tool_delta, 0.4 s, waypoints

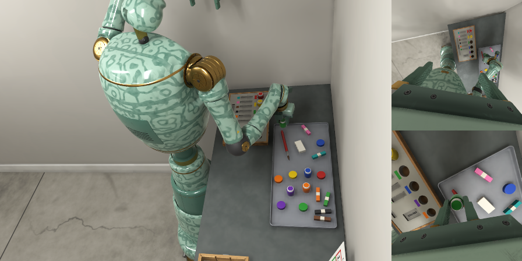R 108 1288 1184, 6 99 15, 92 1 -39, 30. L -138 752 1385, 0 100 0, 84 0 -54, 110. Base. Camera 1390, -17 72 68, 97 23 0

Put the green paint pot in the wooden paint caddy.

R593374525504500477492 L500500500500500500500 B500500500
